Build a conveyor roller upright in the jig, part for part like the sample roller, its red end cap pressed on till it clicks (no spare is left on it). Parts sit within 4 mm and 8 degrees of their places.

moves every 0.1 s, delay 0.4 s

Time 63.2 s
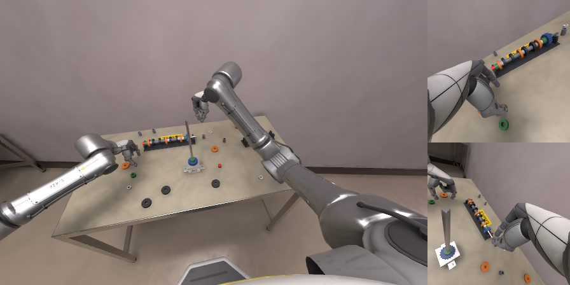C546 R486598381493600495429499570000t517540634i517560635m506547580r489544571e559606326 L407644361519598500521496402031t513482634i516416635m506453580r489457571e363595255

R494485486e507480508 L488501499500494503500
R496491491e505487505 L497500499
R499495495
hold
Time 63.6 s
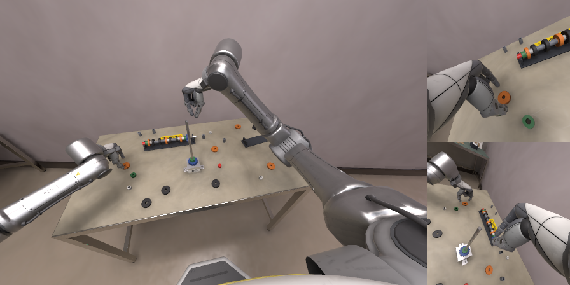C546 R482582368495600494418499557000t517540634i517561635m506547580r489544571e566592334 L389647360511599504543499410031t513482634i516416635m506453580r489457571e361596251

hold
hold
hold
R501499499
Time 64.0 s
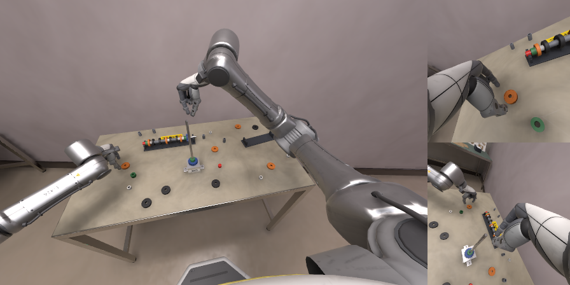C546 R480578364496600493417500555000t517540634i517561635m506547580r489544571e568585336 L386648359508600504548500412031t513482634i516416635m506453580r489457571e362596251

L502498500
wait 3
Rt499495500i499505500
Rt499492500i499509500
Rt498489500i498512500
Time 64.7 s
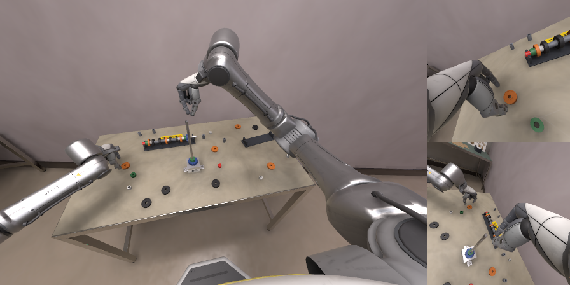C546 R480578364495600492416500555000t517540634i517561635m506547580r489544571e568585336 L386648360508600504548500412031t513482634i516416635m506453580r489457571e362596251

Rt498489500i499512500
Rt498489500i499512500
Rt499491500i500510500
hold
hold
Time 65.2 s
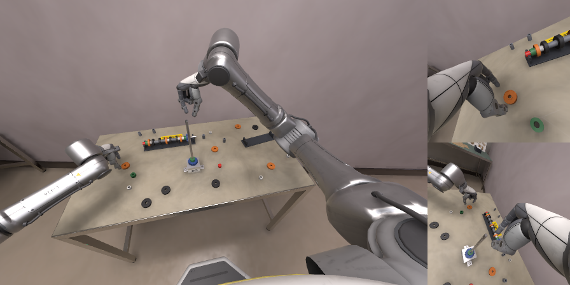C546 R480578364495600493416500555011t515531634i516570635m507547580r489544571e568585336 L386648360508600504548500412031t513482634i516416635m506453580r489457571e362596251

hold
Ri500499500
R503498501
R505496504
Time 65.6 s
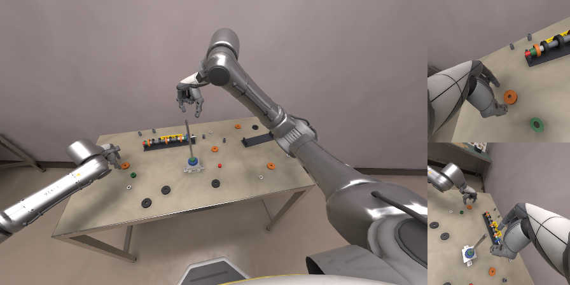C546 R480578364495600493416500555026t514522634i516581635m506547580r489544571e568585336 L386648360508600504548500412031t513482634i516416635m506453580r489457571e362596251

R509493511
R515491521
R518496527500501500500t501503500i500497500
R517506529500504501500t501505500i500496500
R514520528501508501500i500496500
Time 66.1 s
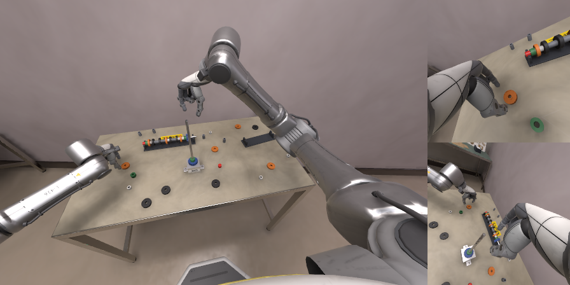C546 R481577365495600493416500555027t514521634i516581635m506547580r489544571e569585337 L386648360508600504548500412031t513482634i516416635m506453580r489457571e362596251

R511533528501511500500t501504500i500496500
R509540527501513500500t501503500i500496500
R508542527501513500500i500496500
R508542527501513500500t500502500
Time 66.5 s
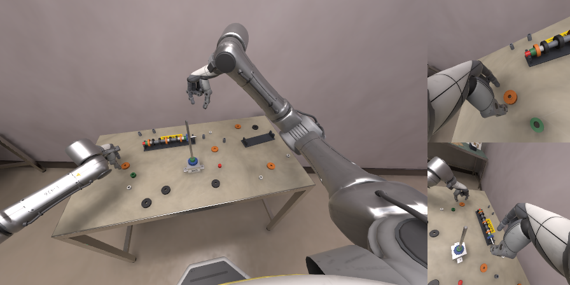C546 R488578377494600492419500558023t514524634i516579635m506547580r489544571e572583337 L386648360508600504548500412031t513482634i516416635m506453580r489457571e362596251

R508542526501513500500t501508498i501492498m500500498r500500498
R508542526501513500500t500499500i499500500m500500501r500500501
R508542526501513500500t500505499i500495499m500500499r500500499
R508542527501513500500t499497501i499503501m500500501r500500501
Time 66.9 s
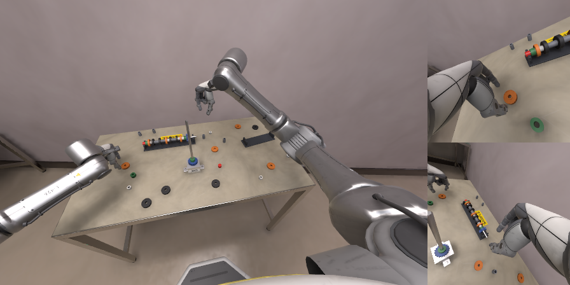C546 R491593388493600493429500571018t515527634i517575635m506547580r489544571e574590333 L386648360508600504548500412031t513482634i516416635m506453580r489457571e362596251

R507542527501513500500t500502500i500498500
R507542526501513500500t499497501i499502501
R507542526502513500500
R508542527502513500500
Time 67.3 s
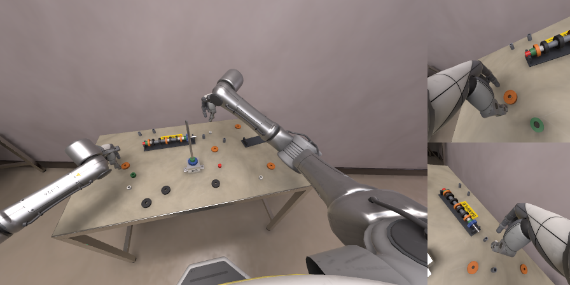C546 R494614402492600494446501584012t515531633i517571635m507547579r489544571e573597330 L386648359508600504548500412031t513482634i516416635m506453580r489457571e362596251

R508542527502513500500
R507536523501512500500
R505527517501509500500
R503516510502506500500
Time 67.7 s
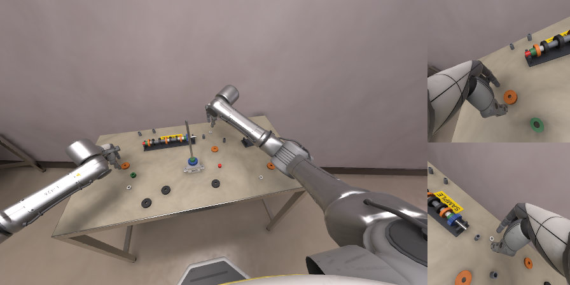C546 R497632415492600496463501593015t515529634i516573636m507547579r489544571e568602327 L386648359508600504548500412031t513482634i516416635m506453580r489457571e362596251

R501507504
hold
hold
hold
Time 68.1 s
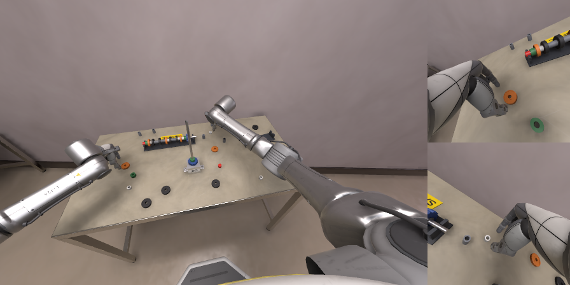C546 R500647424491600497477501597015t515528634i516573636m507547579r489544571e560604327 L386648359508600504548500412031t513482634i516416635m506453580r489457571e362596251

R498505498
R495511497
R493515497
R493516497
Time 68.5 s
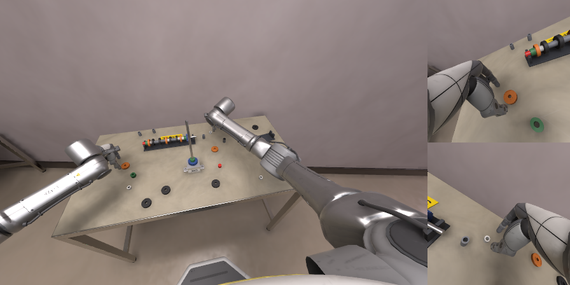C546 R500648425491600498479500598015t515528634i516573636m507547579r489544571e559604327 L386648359508600504548500412031t513482634i516416635m506453580r489457571e362596251

R496512498
R499507499
hold
hold
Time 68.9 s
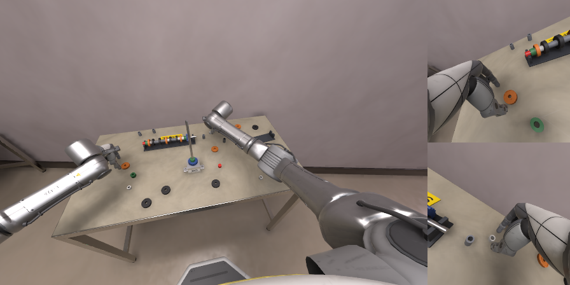C546 R497653424491600498479500598015t515528634i516573636m507547579r489544571e556605326 L386648359508600504548500412031t513482634i516416635m506453580r489457571e362596251

hold
R501500499t500503500i500497500
Rt501506500i501494500
hold
Rt501505500i501493500
